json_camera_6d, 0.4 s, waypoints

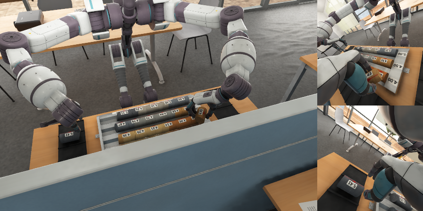R -387 84 1021, -1 63 78, -30 -74 60, 49, tips 21 23 153, 30 92 154, 6 93 155. L 203 40 1037, 0 70 72, 94 23 -23, 41, tips 21 -26 153, 29 -87 155, 5 -87 154. Base. Camera 873, -1 -71 -71
{"right": {"position": [-0.387, 0.084, 1.021], "rotation": [-0.954, 0.228, -0.195, -0.300, -0.743, 0.598], "gripper": 0.049, "thumb": [0.021, 0.023, 0.153], "index": [0.030, 0.092, 0.154], "middle": [0.006, 0.093, 0.155]}, "left": {"position": [0.203, 0.040, 1.037], "rotation": [0.330, -0.677, 0.658, 0.944, 0.235, -0.233], "gripper": 0.041, "thumb": [0.021, -0.026, 0.153], "index": [0.029, -0.087, 0.155], "middle": [0.005, -0.087, 0.154]}, "base": [0.000, 0.000, 0.000]}

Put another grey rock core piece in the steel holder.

{"right": {"position": [-0.432, 0.111, 1.011], "rotation": [-0.954, 0.221, -0.205, -0.301, -0.741, 0.600], "gripper": 0.049, "thumb": [0.022, 0.024, 0.153], "index": [0.030, 0.092, 0.154], "middle": [0.006, 0.093, 0.155]}, "left": {"position": [0.084, 0.057, 1.016], "rotation": [-0.274, -0.676, 0.683, 0.961, -0.177, 0.211], "gripper": 0.026, "thumb": [0.024, -0.057, 0.145], "index": [0.029, -0.066, 0.149], "middle": [0.006, -0.075, 0.151]}, "base": [0.000, 0.000, 0.000]}
